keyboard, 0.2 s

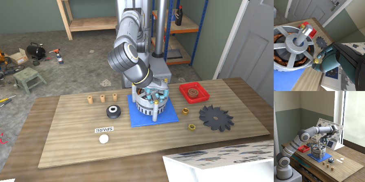R 63 398 393, -1 100 0, 99 1 15, 12, tips 13 22 104, 13 57 105, 5 36 63. Base. Camera 527, -1 67 74, 100 1 0

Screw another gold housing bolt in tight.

> w1 q4 x5 thumb 0 3 0 index 0 -3 0
